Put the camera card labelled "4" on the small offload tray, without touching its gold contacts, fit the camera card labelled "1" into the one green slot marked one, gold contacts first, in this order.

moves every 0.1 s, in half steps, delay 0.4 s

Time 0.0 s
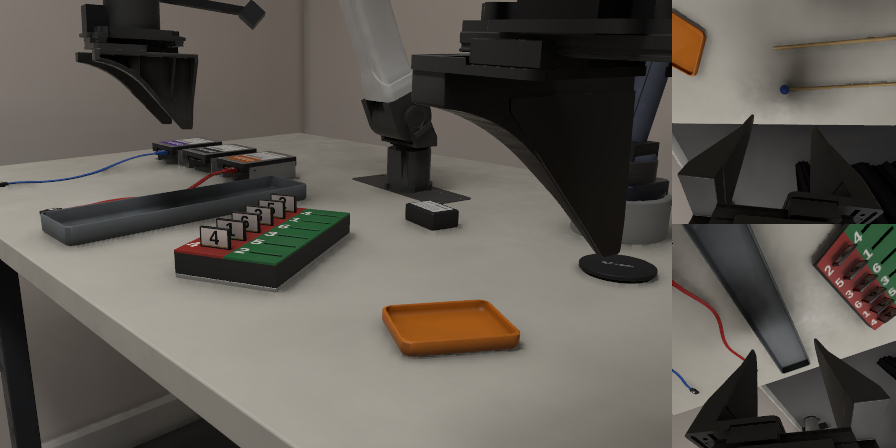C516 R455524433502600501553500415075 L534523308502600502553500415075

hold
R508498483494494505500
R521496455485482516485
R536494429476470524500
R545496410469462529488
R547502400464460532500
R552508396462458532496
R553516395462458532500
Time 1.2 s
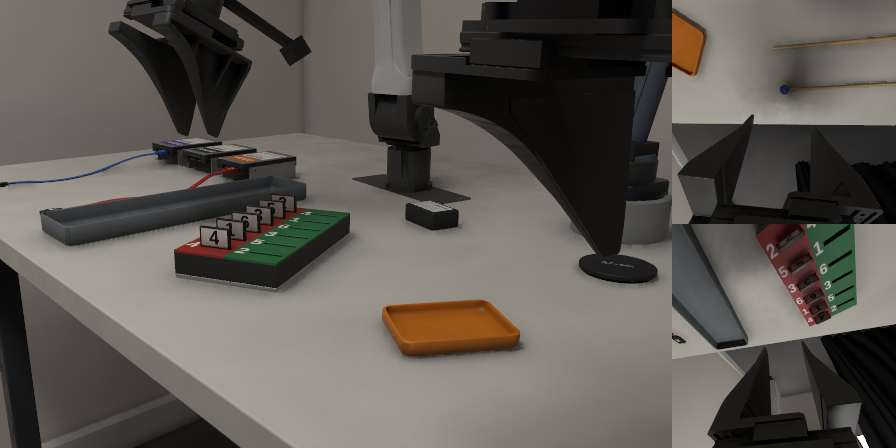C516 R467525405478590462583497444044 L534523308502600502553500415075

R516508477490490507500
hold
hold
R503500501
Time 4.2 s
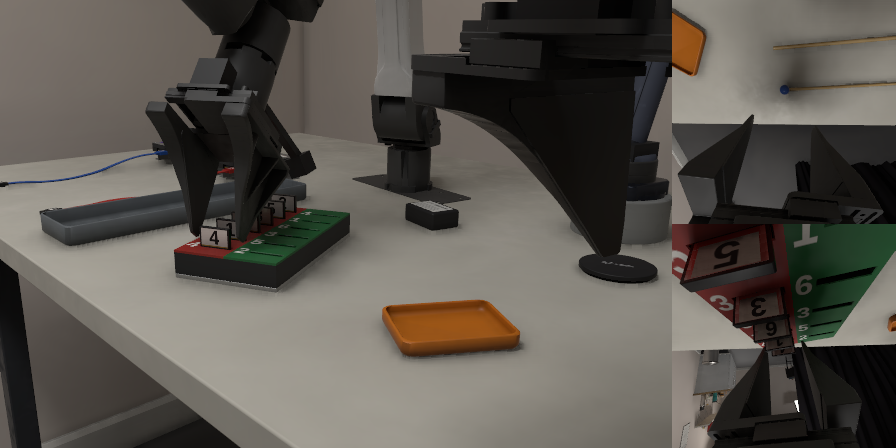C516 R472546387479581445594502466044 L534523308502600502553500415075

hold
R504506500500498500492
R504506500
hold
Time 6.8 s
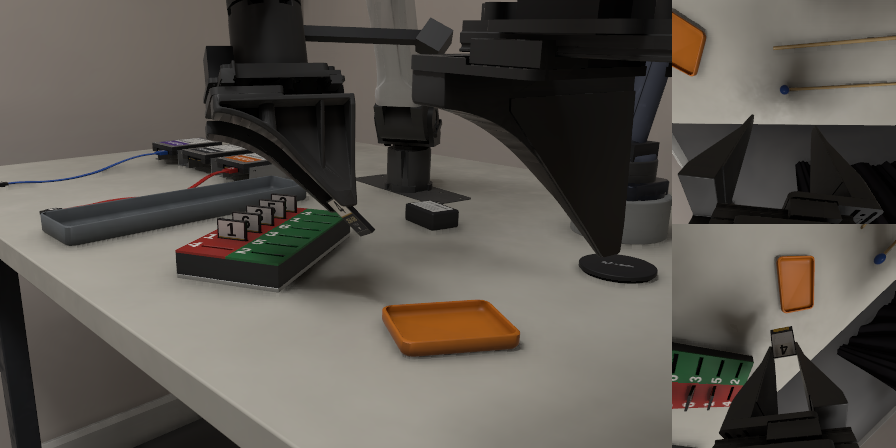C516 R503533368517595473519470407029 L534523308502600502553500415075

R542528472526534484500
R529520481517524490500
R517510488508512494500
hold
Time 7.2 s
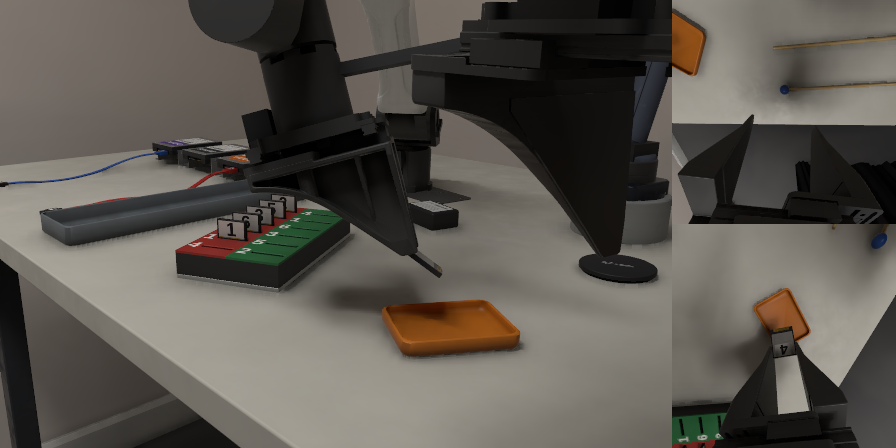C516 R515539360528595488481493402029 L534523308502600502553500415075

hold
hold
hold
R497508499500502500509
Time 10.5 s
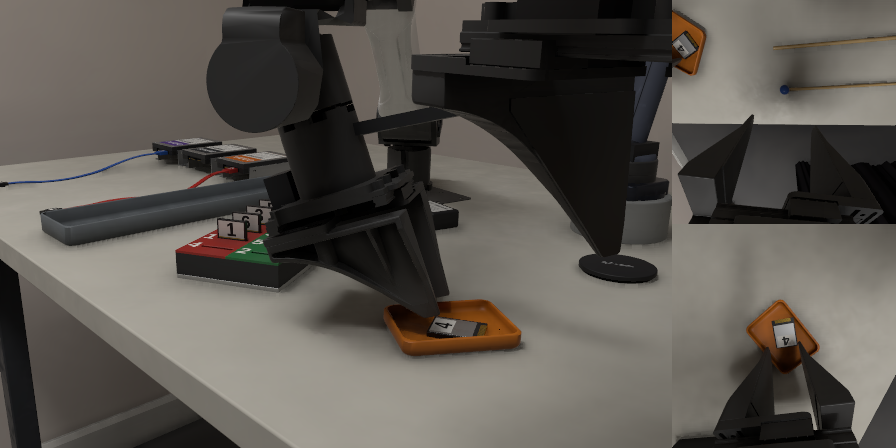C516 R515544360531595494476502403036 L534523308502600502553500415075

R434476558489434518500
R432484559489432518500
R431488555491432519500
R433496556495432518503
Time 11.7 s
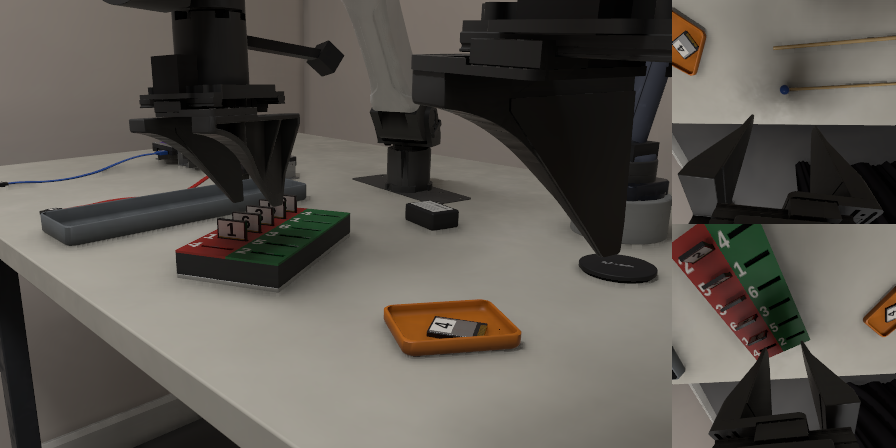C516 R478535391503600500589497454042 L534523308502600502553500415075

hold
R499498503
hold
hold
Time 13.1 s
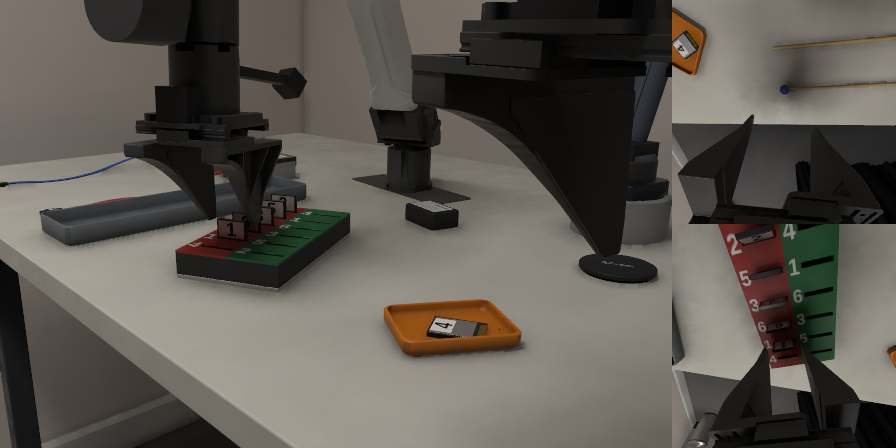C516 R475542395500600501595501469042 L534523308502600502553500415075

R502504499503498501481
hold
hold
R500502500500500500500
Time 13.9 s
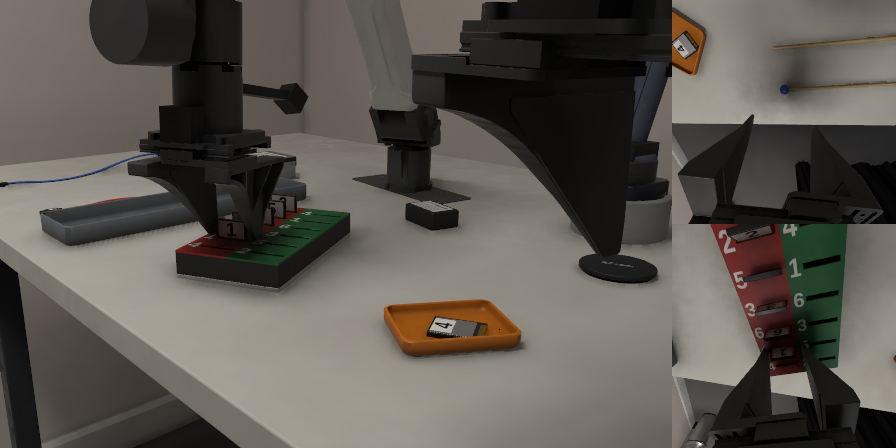C516 R475544395499600502595501469042 L534523308502600502553500415075

hold
R500502500500500500490
hold
hold
hold
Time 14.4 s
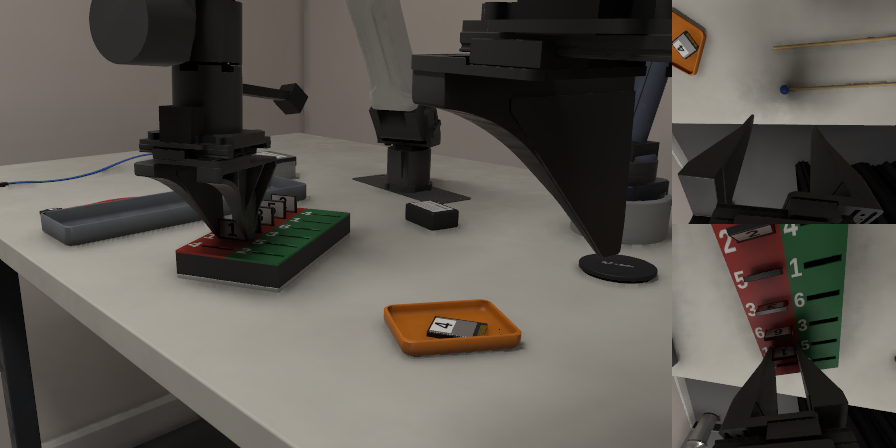C516 R475544395499600502595501469029 L534523308502600502553500415075

hold
R501488497
R501474497498500501500
R501462497
R504458500
R517452503498502501500
R534450511
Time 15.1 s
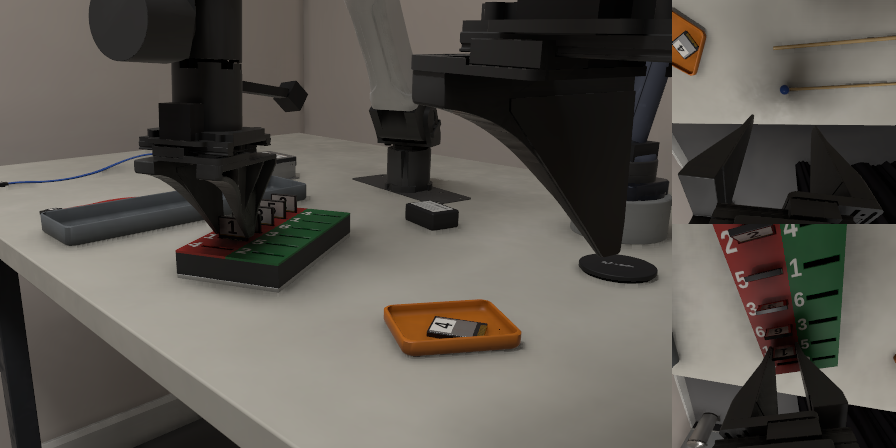C516 R475542395499600502595501469029 L534523308502600502553500415075

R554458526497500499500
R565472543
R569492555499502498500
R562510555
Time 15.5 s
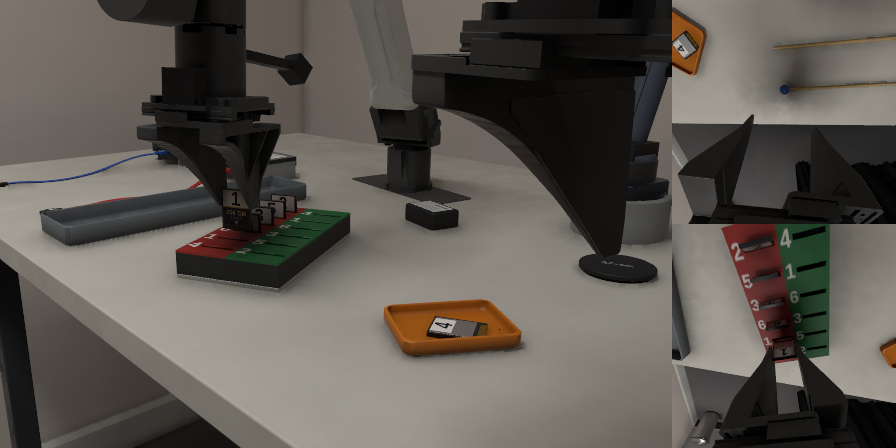C516 R478535396499600502595502469029 L534523308502600502553500415075

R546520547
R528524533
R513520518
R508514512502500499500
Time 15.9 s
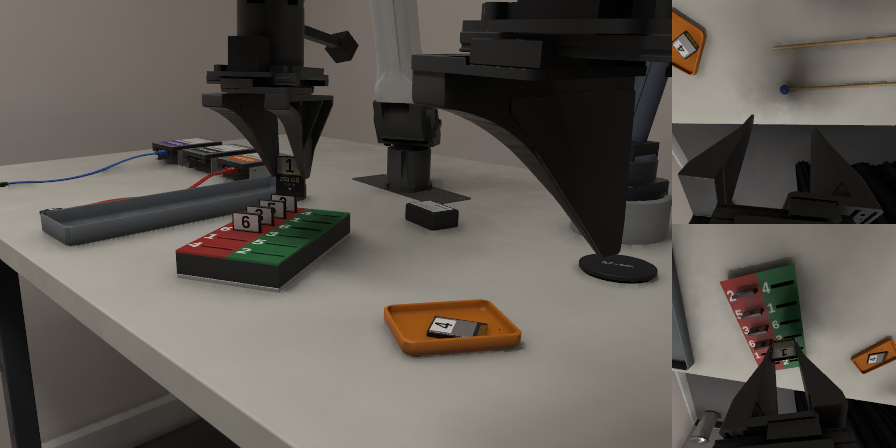C516 R490533405499600500595500468028 L534523308502600502553500415075

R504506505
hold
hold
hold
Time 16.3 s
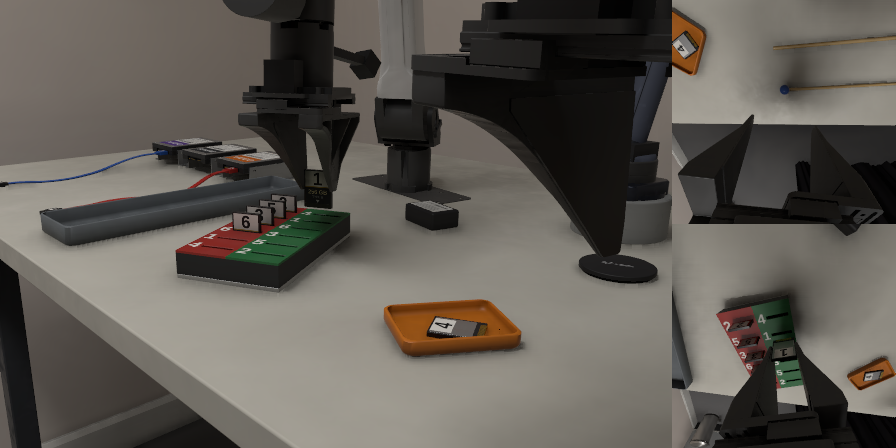C516 R494537410500600501595501468028 L534523308502600502553500415075

hold
R496508502
R493514503502500499500
R495514504
R495514504
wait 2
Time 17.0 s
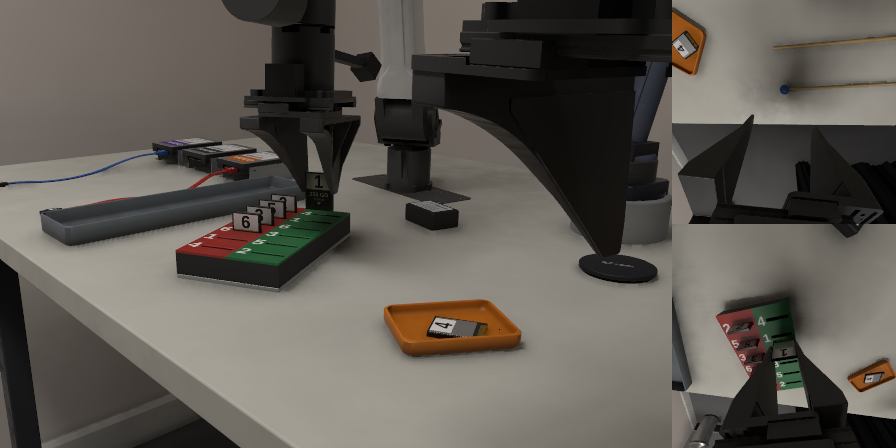C516 R493538410500600501595501468028 L534523308502600502553500415075

R498504501
hold
hold
hold
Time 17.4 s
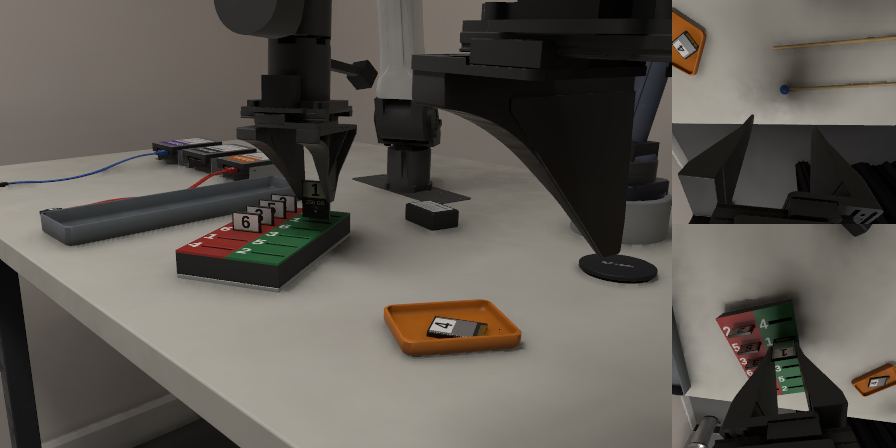C516 R493539410500600502595501468028 L534523308502600502553500415075

R502506499
R505508498
R504512500
R503516501
R503516501
R503516501
hold
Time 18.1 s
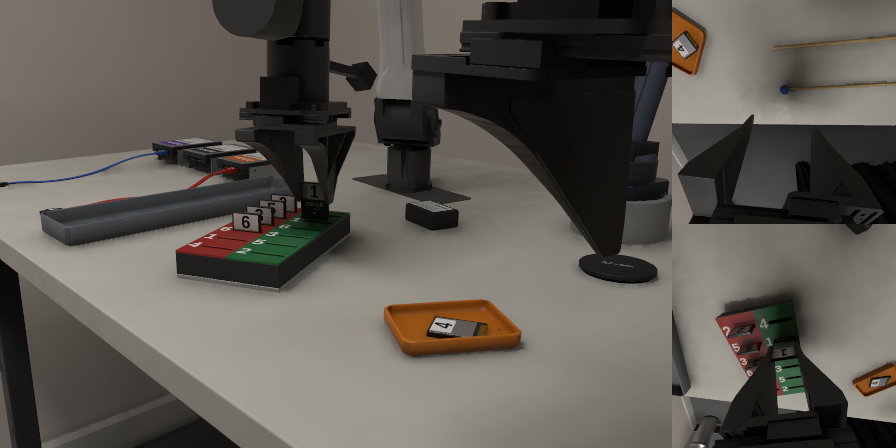C516 R493540410500600502595500468028 L534523308502600502553500415075

hold
hold
R498510501
R496516502
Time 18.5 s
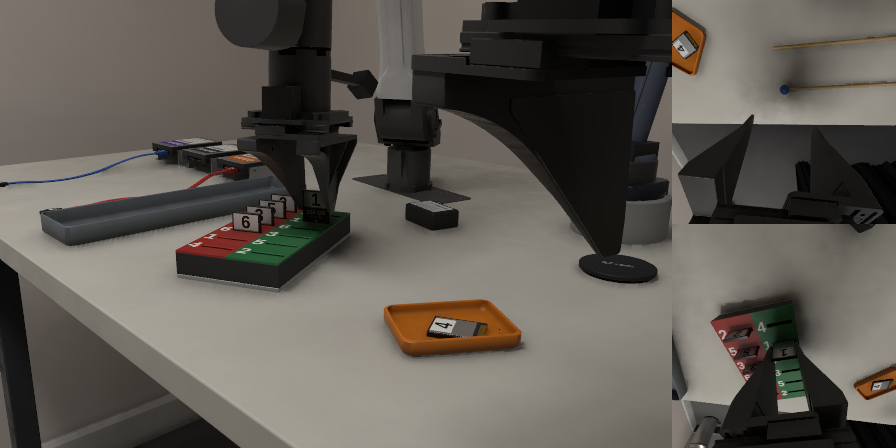C516 R493542410500600501595500468028 L534523308502600502553500415075

R499518503499500498500
R500516500
hold
R498508501
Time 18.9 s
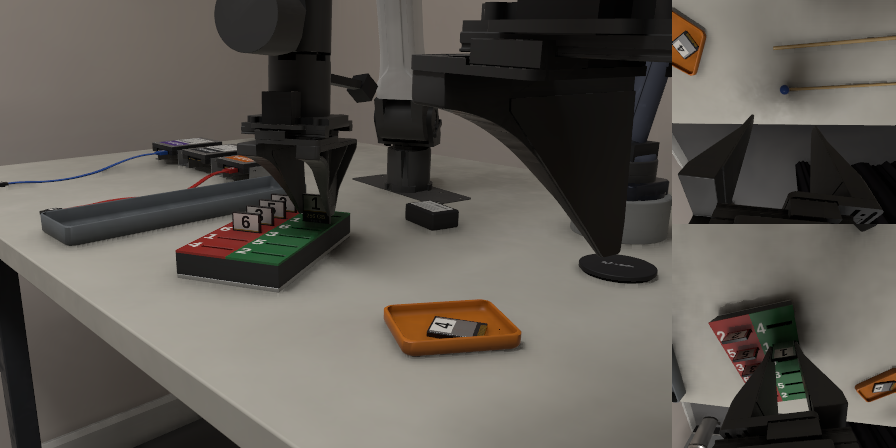C516 R493544410500600502595500468028 L534523308502600502553500415075

hold
hold
R498508501500500500511
hold
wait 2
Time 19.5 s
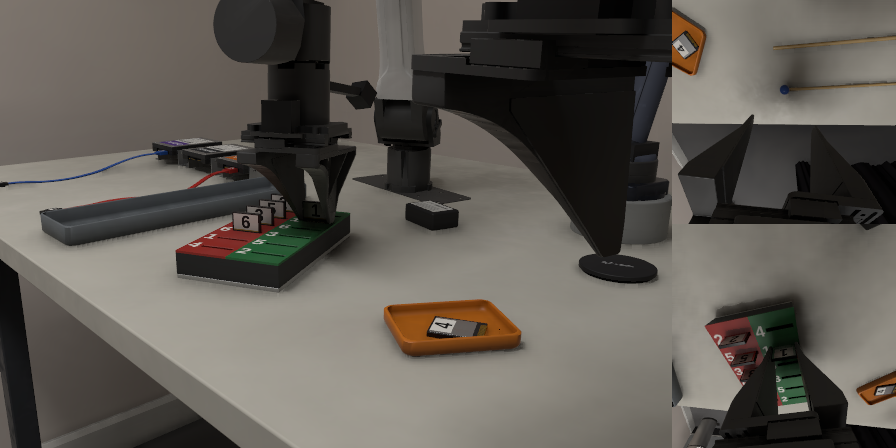C516 R493545410501600501595500468028 L534523308502600502553500415075

R498502501
R496488500498500501500
R495480498
hold
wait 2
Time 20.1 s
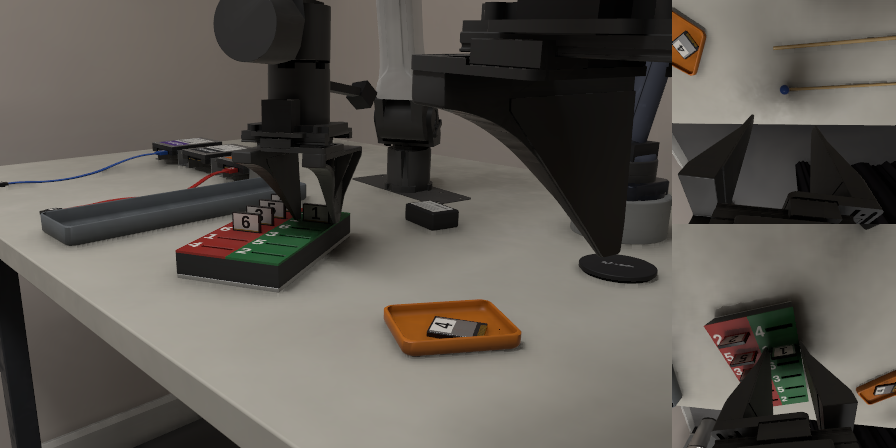C516 R493544410501600501595499468039 L534523308502600502553500415075

R497476499
R498456501498500501520
R500436500
R500424500498498501531
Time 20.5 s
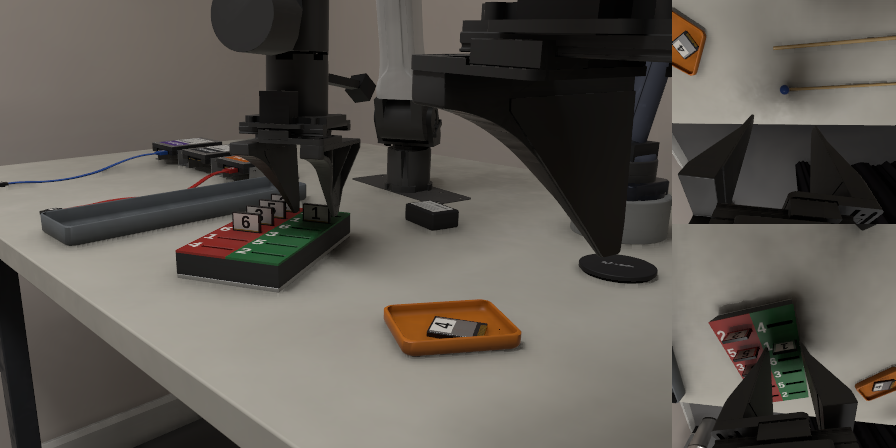C516 R493543410501600501595499468039 L534523308502600502553500415075

R499420503
R499426503
R501452502
R501478502
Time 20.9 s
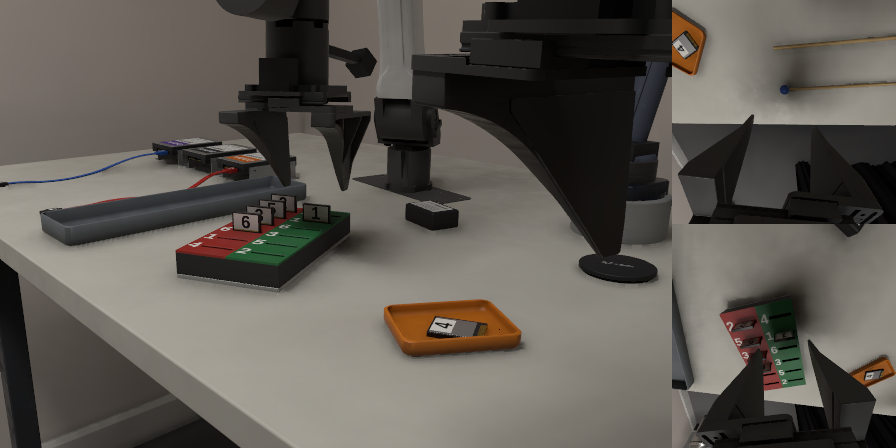C516 R493532410501600500595499468075 L534523308502600502553500415075

hold
hold
hold
hold
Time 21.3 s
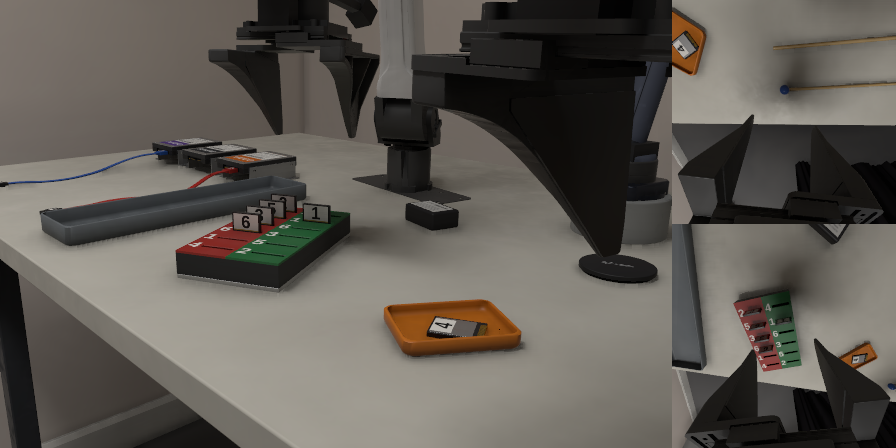C516 R492523411501600500595500468075 L534523308502600502553500415075

hold
hold
hold
hold
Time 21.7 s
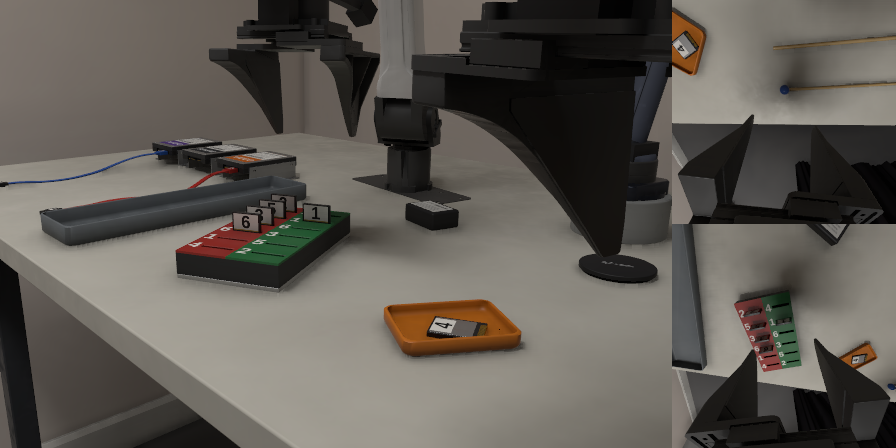C516 R492523410501600500595500468075 L534523308502600502553500415075

hold
hold
hold
hold
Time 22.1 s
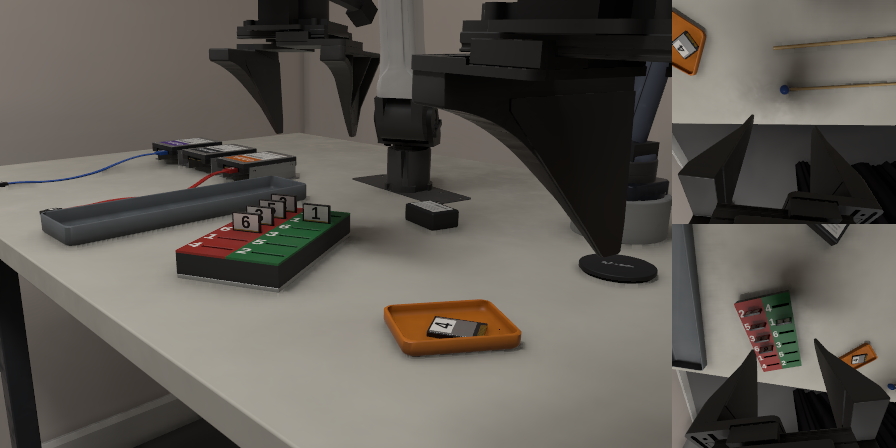C516 R492523410501600500595500468075 L534523308502600502553500415075

done
